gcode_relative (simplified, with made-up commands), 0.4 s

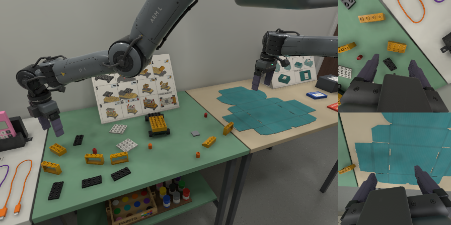R 171 -289 949, 0 0 -100, 0 -100 0, 94. L 475 587 889, 0 -1 -100, 93 37 0, 74. Base. Camera -282 600 1332, 69 -51 -51, -60 -80 0

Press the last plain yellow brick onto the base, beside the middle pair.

T2 G91 G1 X2.6 Y6.7 Z0.7
